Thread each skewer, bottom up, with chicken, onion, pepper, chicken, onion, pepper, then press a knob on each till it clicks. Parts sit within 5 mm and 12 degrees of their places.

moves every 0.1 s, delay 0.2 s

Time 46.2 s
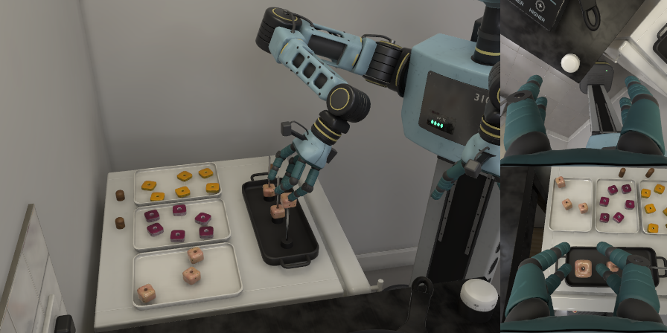C534 R516662476442581488479500598036t519474631i519526631m481527631r481473631e517605551 L595637424500600500429500571112t519566631i519434631m481434631r481566631e666603405

R501501501t500506500i500494500m500494500r500506500
R501502501t500512500i500488500m500488500r500512500
R500504501t500511500i500488500m500488500r500512500
R500505501t500502499i500496499m500496499r500504499
R500509501t500505498i500491497m500491497r500509497
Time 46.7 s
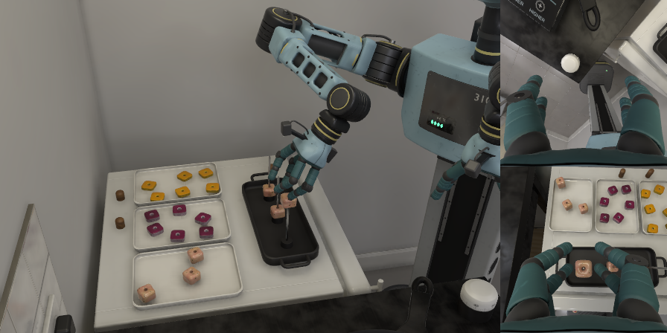C534 R516663476442581488479500598021t519482631i519519631m481520631r481480631e517606551 L595637424500600500429500571112t519566631i519434631m481434631r481566631e666603405

R501514501t500502499i500497499m500498499r500502499
R501525501t500505499i500493498m500494498r500507498
R501536501t500506498i500491497m500492497r500509497
R501545501t500506498i500491496m500491497r500509497
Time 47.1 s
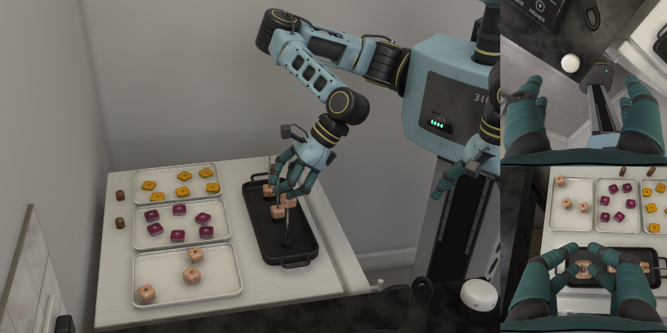C534 R516665476442581488480500598009t519487630i519512630m481513629r481487629e517607550 L595637424500600500429500571112t519566631i519434631m481434631r481566631e666603405

R500549501i500493497m500493498r500507498e496517489
R500550502t500503500i500496499m500494499e497519487
R500549502t500500501i500501501m500498500r500502500e497518488
R500543501t500497502i500505503m500502502r500497502e497517490
